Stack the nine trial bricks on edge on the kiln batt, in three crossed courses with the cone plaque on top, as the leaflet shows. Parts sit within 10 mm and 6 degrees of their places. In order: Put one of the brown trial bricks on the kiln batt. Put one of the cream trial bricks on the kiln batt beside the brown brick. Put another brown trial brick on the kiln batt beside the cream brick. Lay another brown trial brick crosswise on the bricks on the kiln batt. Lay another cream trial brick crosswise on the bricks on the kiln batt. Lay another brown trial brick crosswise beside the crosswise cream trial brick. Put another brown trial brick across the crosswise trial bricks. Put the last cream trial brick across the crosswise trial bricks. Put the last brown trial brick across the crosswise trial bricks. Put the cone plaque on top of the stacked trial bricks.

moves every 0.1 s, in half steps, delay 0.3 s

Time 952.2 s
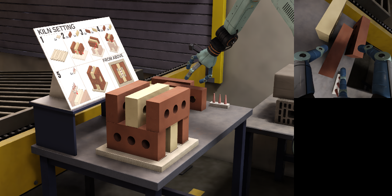C517 R549624737447577536556500583085t500449647i544525646m456526646e610513661

R482556510
R485544507501500502500
R491532505
R495514504
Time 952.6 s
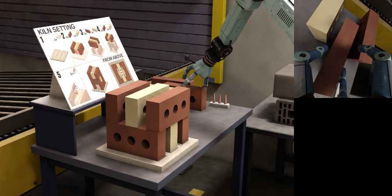C517 R545636740447577536556500583085t500449647i544525646m456526646e605523667

hold
hold
hold
Rt500512500i490494500m510494500
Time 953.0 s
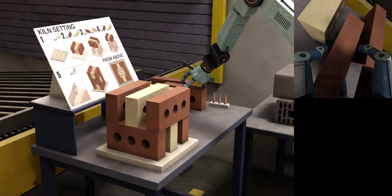C517 R544640741447577536556500583085t500449647i544525646m456526646e603526669

hold
Rt500512500i490494500m510494500
Rt500499500i490494500m510494500
Ri501500500m510494500
Rt500508498i495496498m506495498
